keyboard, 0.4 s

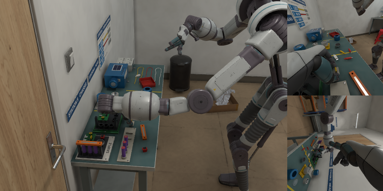R 135 704 1684, -82 55 -17, 0 -29 -96, 0, tips 81 107 104, 24 70 156, 8 55 93. L -80 980 1338, 41 91 5, 2 4 -100, 13, tips 21 -35 153, 24 -81 154, 9 -54 90. Base. Camera 1807, 0 52 85, 100 1 0

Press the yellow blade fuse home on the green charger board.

R> thumb -1 -1 -1 index 1 1 0 L> d3 r2 e1 j16 middle 0 1 2
